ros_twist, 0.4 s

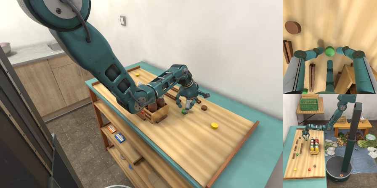R 547 138 45, 0 0 -100, -100 6 0, 41, tips 0 -29 153, 25 14 152, -25 14 153. Base. Camera 102 -350 577, 30 77 -57, 92 -39 -4

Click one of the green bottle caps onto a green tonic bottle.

twist: {linear: {x: -0.001, y: 0.004, z: -0.049}, angular: {x: 0.00, y: 0.00, z: 0.00}}
gripper: {position: 0.015}
thumb: {thumb_x: 0.000, thumb_y: 0.025, thumb_z: 0.000}
index: {index_x: -0.017, index_y: -0.009, index_z: 0.002}
middle: {middle_x: 0.019, middle_y: -0.012, middle_z: 0.000}
cmd_vel: {linear: {x: 0.000, y: 0.000}, angular: {z: 0.000}}
